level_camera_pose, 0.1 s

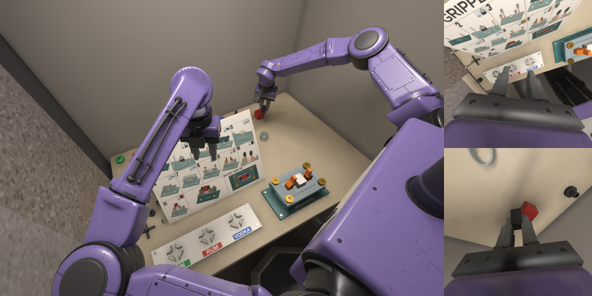R 167 647 797, 6 98 17, -92 -1 39, 20. L -76 434 345, 0 100 0, 99 0 -11, 37. Base. Camera 747, -5 77 64, 100 7 0
R542662449506598517408499539020 L481609336500600500599500489037 B500500500

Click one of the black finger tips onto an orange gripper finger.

R543658432501600501428500570000
